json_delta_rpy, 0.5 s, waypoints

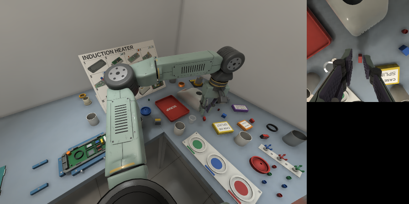R 513 -388 62, 0 0 -100, -34 -94 0, 21. Base. Camera 234 -27 468, 69 -24 -68, -32 -95 0

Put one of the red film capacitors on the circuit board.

{"arm": {"position": {"x": -8.7, "y": -2.9, "z": -32.0}, "rotation": {"roll": 0.0, "pitch": 0.0, "yaw": -1.5}}, "base": {"forward": -0.1, "left": -0.1, "turn_left": 0.0}}
